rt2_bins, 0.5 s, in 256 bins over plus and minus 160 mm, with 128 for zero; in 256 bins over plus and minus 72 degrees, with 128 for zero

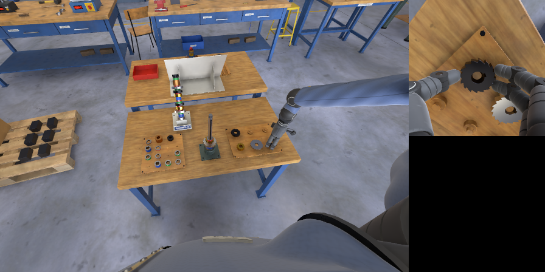R 683 -564 27, 1 0 -100, -69 72 -1, 54, tips 0 -39 169, 15 38 170, -15 38 170. Base. Head -11 52. Camera 131 -24 932, 60 -11 -79, -18 -98 0

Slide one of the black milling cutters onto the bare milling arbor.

0 132 156 172 128 128 130 189 128 128 128 128 128 128 128 128 128 128 128 128 128 128
